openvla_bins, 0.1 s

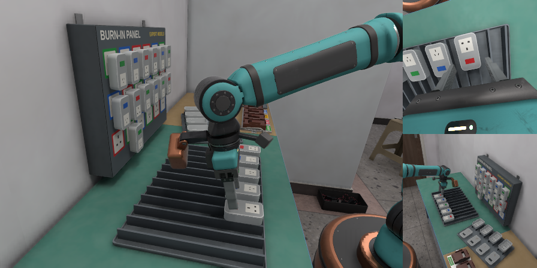R 75 136 571, 19 92 34, -17 37 -91, 68. Camera 437, 4 -92 -39

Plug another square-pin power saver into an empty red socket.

128 129 128 128 129 128 157
